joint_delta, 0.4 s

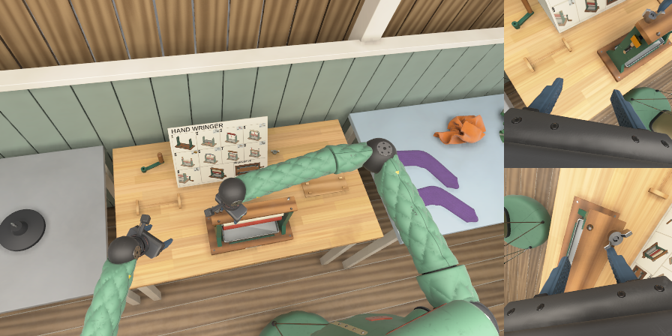R joints 94 2 -93 96 -87 86 -25, 620 285 263, 0 0 -100, 88 48 0, 60. L joints 93 97 -95 120 -76 57 -30, 602 542 275, 38 -42 -83, -74 -67 0, 78. Torso joints 683. Base. Camera 222 437 1462, 42 -21 -89, -27 -96 10

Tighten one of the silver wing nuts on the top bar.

R499477502497498502431499 L500499500499500500499500
